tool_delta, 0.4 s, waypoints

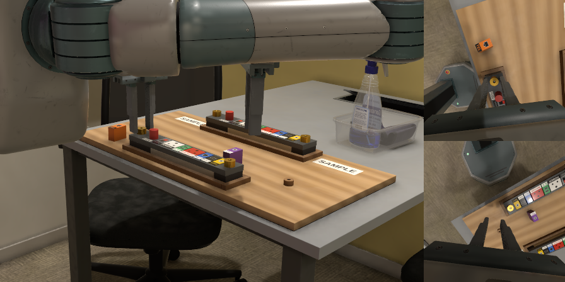R 91 332 1143, 0 100 0, -11 0 99, 34. L -168 420 1421, 0 100 0, 79 0 61, 34. Camera 497, 1 30 95, 100 -2 0

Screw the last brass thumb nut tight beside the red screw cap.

R500500500 L500500500499500377500
